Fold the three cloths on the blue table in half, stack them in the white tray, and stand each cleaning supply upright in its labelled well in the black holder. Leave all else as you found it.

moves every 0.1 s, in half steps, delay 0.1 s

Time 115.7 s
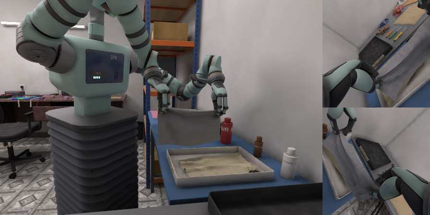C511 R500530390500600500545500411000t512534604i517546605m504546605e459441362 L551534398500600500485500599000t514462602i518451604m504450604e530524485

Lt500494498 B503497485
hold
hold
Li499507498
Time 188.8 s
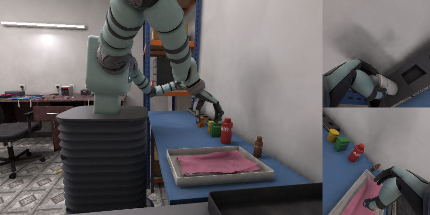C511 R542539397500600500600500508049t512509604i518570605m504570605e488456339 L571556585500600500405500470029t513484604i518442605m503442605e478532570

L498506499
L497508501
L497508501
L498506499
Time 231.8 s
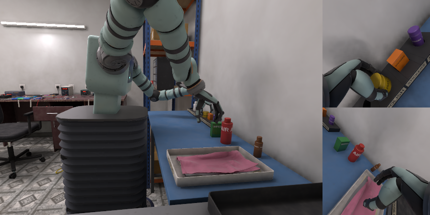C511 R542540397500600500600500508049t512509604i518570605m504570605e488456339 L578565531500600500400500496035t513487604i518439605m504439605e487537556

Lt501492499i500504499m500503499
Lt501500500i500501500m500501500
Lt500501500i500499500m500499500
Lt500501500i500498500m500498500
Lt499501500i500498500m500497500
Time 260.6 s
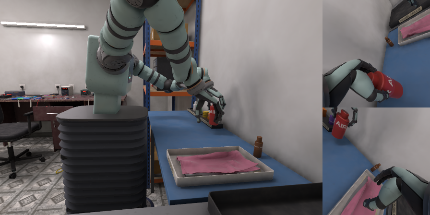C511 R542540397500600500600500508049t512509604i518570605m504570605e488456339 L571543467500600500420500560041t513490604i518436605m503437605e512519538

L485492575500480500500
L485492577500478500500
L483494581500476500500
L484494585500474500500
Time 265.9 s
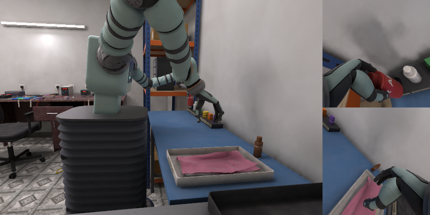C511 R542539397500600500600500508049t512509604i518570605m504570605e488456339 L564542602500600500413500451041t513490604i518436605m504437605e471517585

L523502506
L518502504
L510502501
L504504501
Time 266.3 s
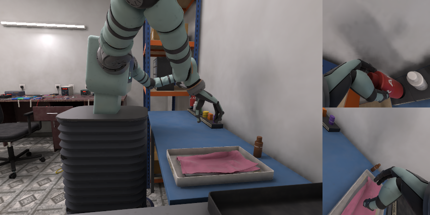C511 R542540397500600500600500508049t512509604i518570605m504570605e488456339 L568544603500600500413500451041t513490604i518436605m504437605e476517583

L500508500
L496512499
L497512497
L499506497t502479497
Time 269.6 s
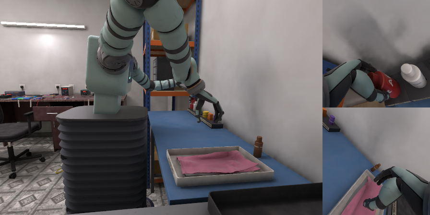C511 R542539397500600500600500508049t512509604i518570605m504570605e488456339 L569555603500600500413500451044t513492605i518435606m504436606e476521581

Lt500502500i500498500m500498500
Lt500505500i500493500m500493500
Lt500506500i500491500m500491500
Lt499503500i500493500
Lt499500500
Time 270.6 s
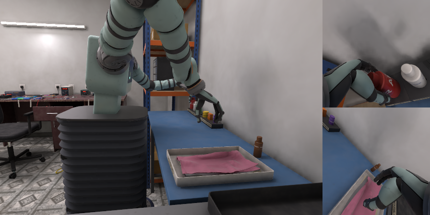C511 R542540397500600500600500508049t512509604i518570605m504570605e488456339 L569554603500600500413500451059t513497605i518425606m504426605e476520581

R513496500 L499468497
R515498501 L498466499
R516498501 L498464499
R518498502 L498464499
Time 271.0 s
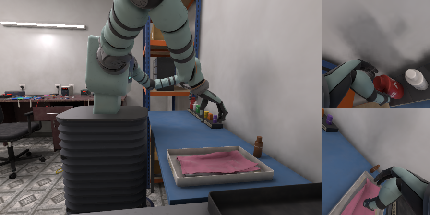C511 R546540397500600500600500508049t512509604i518570605m504570605e491456340 L569547603500600500413500451059t513497605i518425606m504426605e476517582

R520498503 L496466499
R523498501 L495470496
R527498501 L492474491500502500500
R529498501501498498500 L478478478500506500500
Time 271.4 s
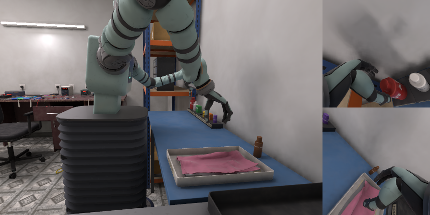C511 R551540398500600500600500508049t512509604i518570605m504570605e494456342 L569541603500600500413500451059t513497605i518425606m504426605e477515583

R531500502 L464482463500508500500
R532500504 L458484448500510500500
R535500503500500500500 L457490439499514502500
R537500502e527494522 L463496433499516502500
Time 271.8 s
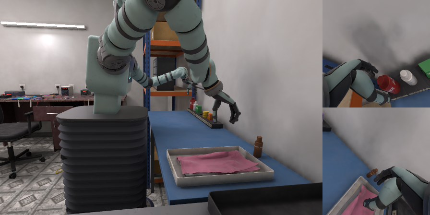C511 R558540399500600500600500509049t512509604i518570605m504570605e498456345 L562537596501600501410501456059t513497605i518425606m504426605e470516586

R537500502e528494524 L472498427497516501500e480516497
R539502503 L474502420497518501500e487518494
R539504503500498500500 L476504414500520500500
R537504504 L478504408500522500500
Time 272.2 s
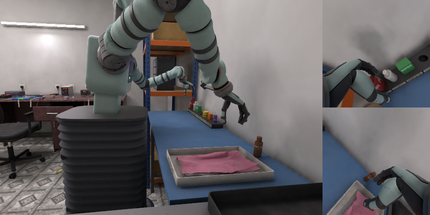C511 R567541399500600500600500509049t512509604i518570605m504570605e504455349 L555537580500600500405500468059t513497605i518425606m504426605e465519586

R537502504i500499500m500499500 L479506406497520501500
R535502501499498497500 L477506406497520501500
R535504501 L476504408497518501500e509518486
R533504503 L472504413498516499500e511518485
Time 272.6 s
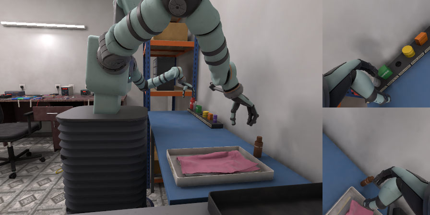C511 R577543400500600500599500511048t512509604i518570605m504570605e510456355 L550539558500600501401500484059t513497605i518425606m504426605e464523584

R530504504 L470504418500514500500e511516487
R528506503 L471504423499514502500
R527506503501498498500 L472502427497512501500
R523508501 L474504432498510499500
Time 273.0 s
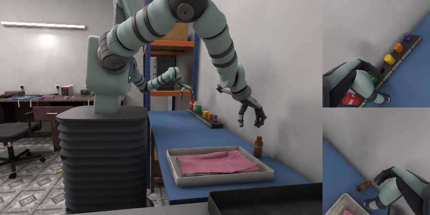C511 R584545401500600500599500511048t512509604i518569605m504569605e514458359 L544541540500600501400500495059t513497605i518425606m504426605e467525581

R521508501 L474504439500510500500
R518510502 L475502443499508502500
R516510501 L477502448497508501500
R515510501 L479502455498506499500e513516481
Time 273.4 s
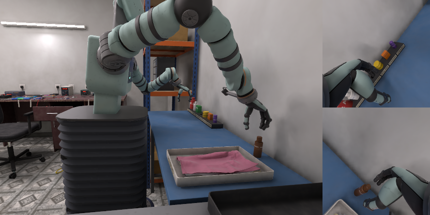C511 R588547401500600500599500512048t512509604i518569605m504569605e517460361 L539542528500600501400500500059t513497605i518425606m504426605e469527579

R513510500500498500500 L480500459500506500500e513516481
R508508501 L482500465
R508506501 L484500467500504500500
R508504501 L484500472500504500500
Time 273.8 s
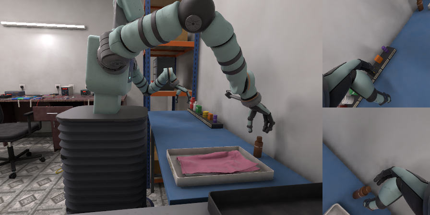C511 R592550401500600500599500513048t512509604i518569605m504569605e519462363 L535542519500600500400500505059t513497605i518425606m504426605e472530575

R506504502 L486500474498504499500
R504504501 L487500477
R504504501 L490498480500502500500
L494498487
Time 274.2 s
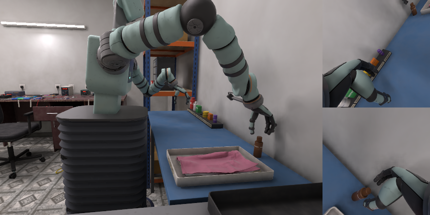C511 R594552401500600500599500513048t512509604i518569605m504569605e521464365 L531543512500600500400500507059t513497605i518425606m504426605e474532572

hold
hold
L497496501
R498498499
R499508502
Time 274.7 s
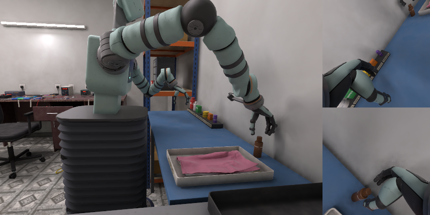C511 R594552401500600500599500513048t512509604i518569605m504569605e521464365 L531543511500600500400500508059t513497605i518425606m504426605e475532572

R499520504
R499536504
R497546501e513534513
R498540499
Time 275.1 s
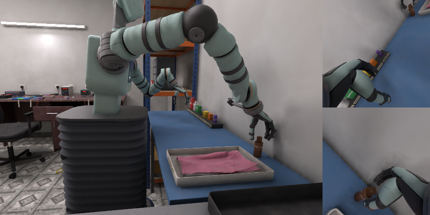C511 R594560402500600500599500513048t512509604i518569605m504569605e523469367 L531543511500600500400500508059t513497605i518425606m504426605e475532572

R498528499
R497512501
R496502501
hold
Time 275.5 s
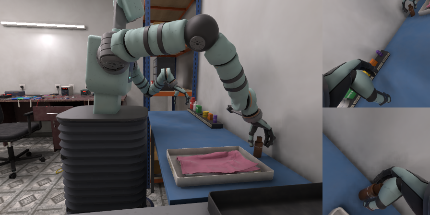C511 R595564402500600500599500513048t512509604i518569605m504569605e523473367 L531543511500600500400500508059t513497605i518425606m504426605e475532572

Rt500503500i500497500m500497500
Rt500505500i500495500m500495500
Ri500495500m500495500
Rt500505500i500495500m500495500
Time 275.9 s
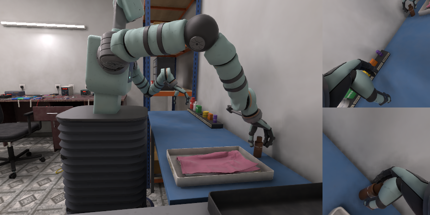C511 R594564402500600500599500513040t512512604i518565605m504565605e523473367 L531543512500600500400500508059t513497605i518425606m504426605e475532572

Rt500504500i500495500m500495500
Rt500504500i500495500m500495500
Rt500504500i500495500m500495500
Rt500504500i500495500m500495500
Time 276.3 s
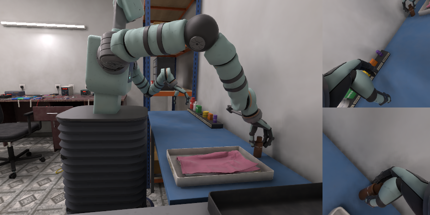C511 R594564402500600500599500513030t513517605i518560605m504560605e523473367 L531543511500600500400500508059t513497605i518425606m504426605e475532572

Rt500504500i500495500m500495500
Rt500505500i500495500m500495500
Rt500502500i500494500m500495500
Ri500498500m500499500
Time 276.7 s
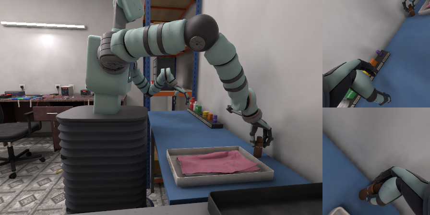C511 R594564402500600500599500513024t513519605i518556606m504555606e523473367 L531543511500600500400500508059t513497605i518425606m504426605e475532572

Rt501507498i500496498m500499499
Rt501513497i500494498m500498499
Rt501516496i499492497m500496498
hold
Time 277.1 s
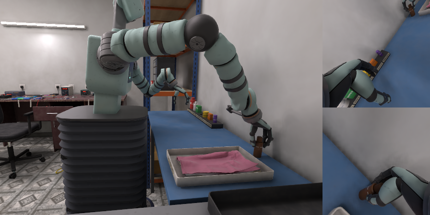C511 R594564402500600500599500513022t513520604i518555605m504555605e523473367 L531543511500600500400500508059t513497605i518425606m504426605e475532572

Ri499490497m500495498
hold
hold
R497488501
R497478501
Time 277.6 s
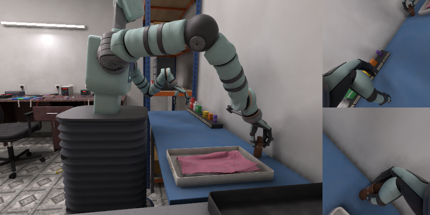C511 R594564402500600500599500513021t512521604i517555605m503555605e523473367 L531543511500600500400500508059t513497605i518425606m504426605e475532572

R496474501
R496474501
R496470501
R495470503
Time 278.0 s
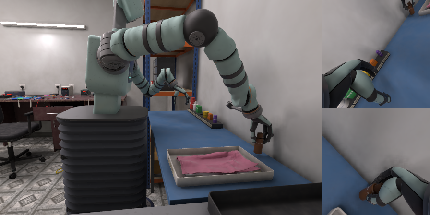C511 R594560402500600500599500513021t512520604i517555605m503555605e523469367 L531543511500600500400500508059t513497605i518425606m504426605e475532572

R494472506
R490474511
R483476526500498500500
R476476540
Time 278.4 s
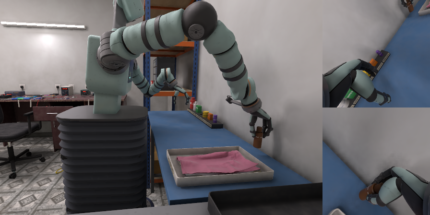C511 R593554403500600500599500513021t512520604i517555605m503555605e521465366 L531543511500600500400500508059t513497605i518425606m504426605e475532572

R466478556500498500500e507486517
R462480569500496500500e509482524
R461484573500496500500
R461488573500496500500
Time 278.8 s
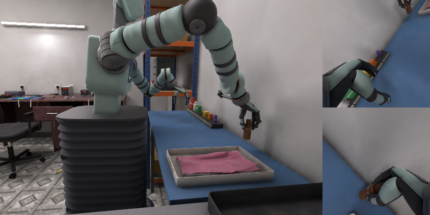C511 R586550417500600500599500515021t512520604i517555605m503555605e523461370 L531543511500600500400500508059t513497605i518425606m504426605e475532572

R461490571500496500500
R464492568500496500500
R465494566502496501500
R466494564502496501500e515496543
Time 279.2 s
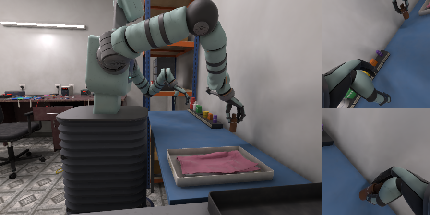C511 R579548433500600500598500518021t512521604i517555605m503555605e526461376 L531543512500600500400500508059t513497605i518425606m504426605e475532572

R469494561500496500500
R470494559500496500500
R474494552500496500500
R476496547500496500500
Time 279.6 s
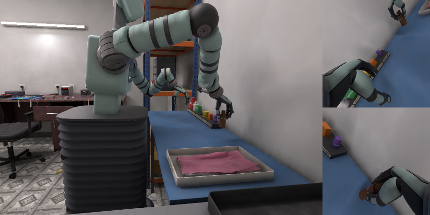C511 R573548445500600500598500520021t512521604i517555605m503555605e528461383 L531543512500600500400500508059t513497605i518425606m504426605e475532572

R480496542
R482496536502498501500
R483496530500498500500
R485496525500498500500
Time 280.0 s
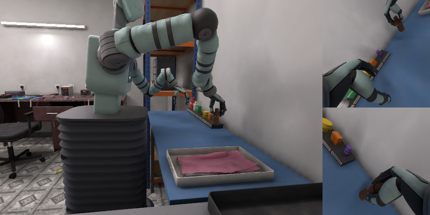C511 R569547455500600500597500522021t512521604i517555605m503555605e530461390 L531543512500600500400500508059t513497605i518425606m504426605e475532572

R489496521
R489498520500498500500
R492498510
hold
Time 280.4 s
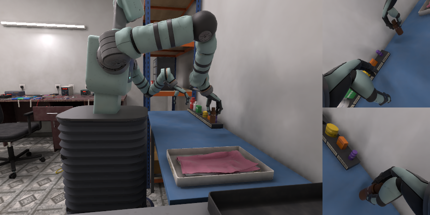C511 R566547461500600500597500524021t512521604i517555605m503555605e531461394 L531543512500600500400500508059t513497605i518425606m504426605e475532572

hold
hold
hold
R498496499 B500501501
B500506510
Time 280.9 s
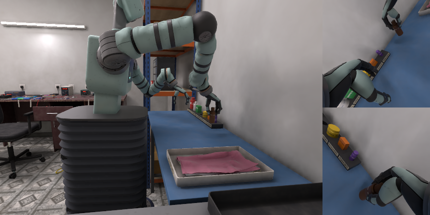C511 R566548461500600500597500524021t512521604i517555605m503555605e531461394 L531543512500600500400500508059t513497605i518425606m504426605e475532572

B500515526
B501524542
B501531555
B500535561
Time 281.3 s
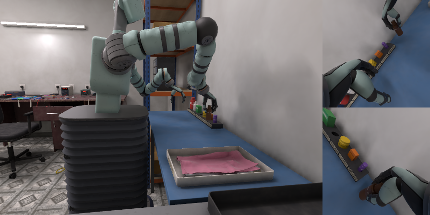C511 R565547480500600500594500533021t512521604i517555605m503555605e535461408 L525543527500600501400500498059t513497605i518425606m504426605e466532581

B500535561
B500530554
B500523542
B500514525
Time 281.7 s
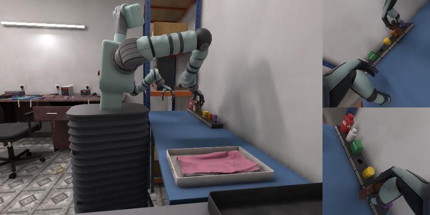C511 R558547519500600499587500549021t512521604i517555605m503555605e541461441 L510544558501600500402500481059t513497605i518425606m504426605e442532599

hold
hold
hold
hold
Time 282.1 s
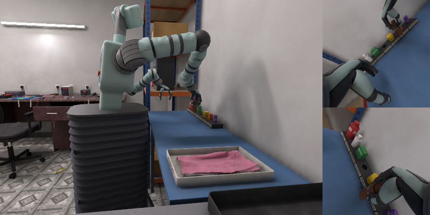C511 R557547523500600500586500552021t512521604i517555605m503555605e542461449 L508543561500600500402500478059t513497605i518425606m504426605e437532602

hold
hold
hold
hold
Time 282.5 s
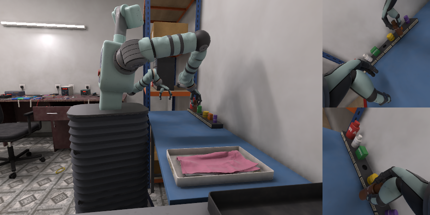C511 R556547524500600500586500552021t512521604i517555605m503555605e542461449 L508543562500600500402500478059t513497605i518425606m504426605e436532603

hold
hold
R500496506
R503496516
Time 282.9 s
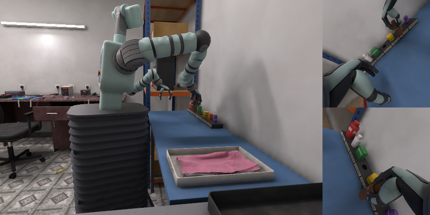C511 R557547523500600500586500552021t512521604i517555605m503555605e542461449 L508543561500600500402500478059t513497605i518425606m504426605e436532602

R507496523
R510498527500498500500
R514498532t503514496
R518496540503498499500
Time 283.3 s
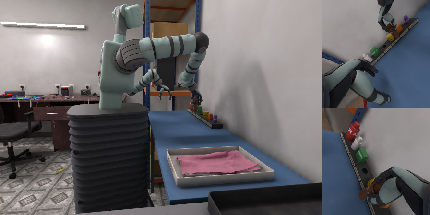C511 R559548529500600499585500552021t512521604i517555605m503555605e541463453 L508543561500600500402500478059t513497605i518425606m504426605e436532602

R523496546503498499500
R526496547500498500500
R530496548500496500500
R535498548
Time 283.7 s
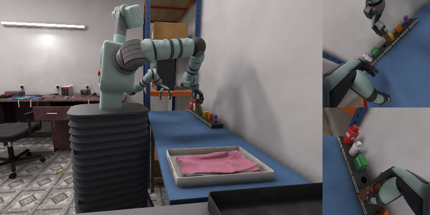C511 R566547541499600500584501554021t513521604i517555605m503554605e539467463 L508543561500600500402500478059t513497605i518425606m504426605e436532602

R538502542503498499500
R537506535503496499500t501514497
R530512525501498498500
R521518513
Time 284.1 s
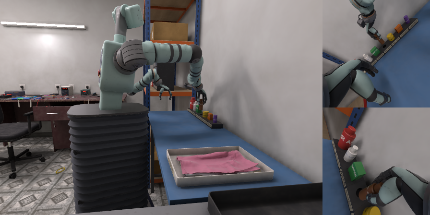C511 R573549549499600500583501556021t513521604i517555605m503554605e538473468 L508543561500600500402500478059t513497605i518425606m504426605e436532602

R511520504
R503518499
R499516497e495512509
R499510497
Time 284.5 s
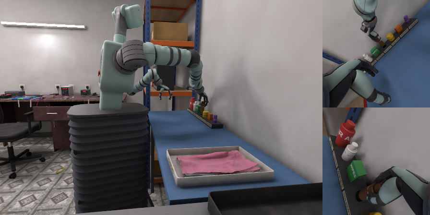C511 R575554550500600500583500556021t513521604i517555605m503554605e537479472 L508543561500600500402500478059t513497605i518425606m504426605e436532602

R499504497
hold
Rt500514496
hold
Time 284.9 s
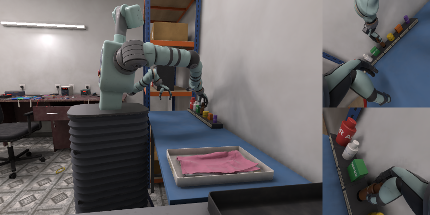C511 R575556551500600500583500556021t513521604i517555605m503554605e536480472 L508543561500600500402500478059t513497605i518425606m504426605e436532602

hold
hold
R497498497
R497500497
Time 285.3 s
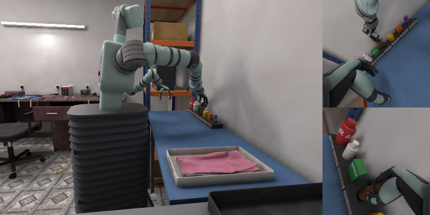C511 R575556551500600500583500556021t512521604i517555605m503554605e536480472 L508543561500600500402500478059t513497605i518425606m504426605e436532602

R499502497
R499504497
R497504497
R497504497
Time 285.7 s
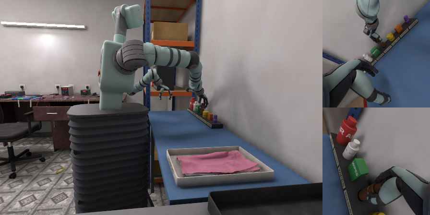C511 R575557551500600500583500556021t512521604i517555605m503554605e536481473 L508543561500600500402500478059t513497605i518425606m504426605e436532602

R499504497
R499504497
hold
hold
